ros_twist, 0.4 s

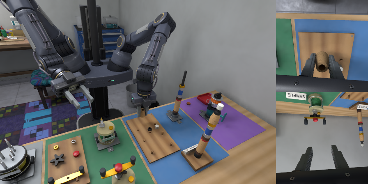R 598 -113 253, 83 43 -34, -46 89 0, 42. L 540 146 76, 0 0 -100, -2 100 0, 28. Base. Camera 1049 -100 583, -77 32 -56, 35 93 6

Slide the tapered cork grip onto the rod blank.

right_twist: {linear: {x: 0.000, y: 0.000, z: 0.000}, angular: {x: 0.00, y: 0.00, z: 0.00}}
right_gripper: {position: 0.042}
left_twist: {linear: {x: -0.001, y: 0.092, z: 0.214}, angular: {x: 0.00, y: 0.00, z: 0.00}}
left_gripper: {position: 0.000}
cmd_vel: {linear: {x: 0.000, y: 0.000}, angular: {z: 0.000}}
